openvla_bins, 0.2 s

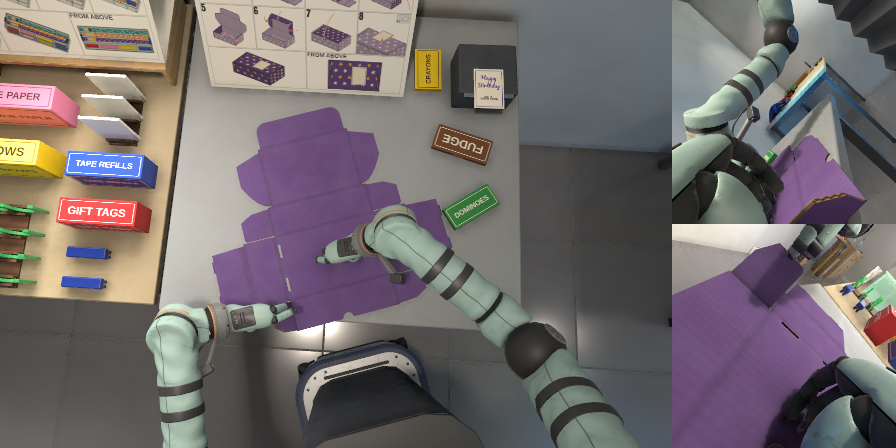R 8 70 971, 0 19 98, -99 11 -2, 13, tips 13 21 88, 15 56 89, 5 36 61. L -103 172 900, 44 6 90, -86 30 40, 18, tips 13 -18 89, 14 -61 92, 5 -37 63. Base. Camera 1745, 0 -19 -98

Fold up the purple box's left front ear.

129 128 128 128 128 128 54 128 128 128 128 128 128 128 128 128 147 123 126 122 104 132 49 128 128 128 128 128 128 128 128 128 128 128 128
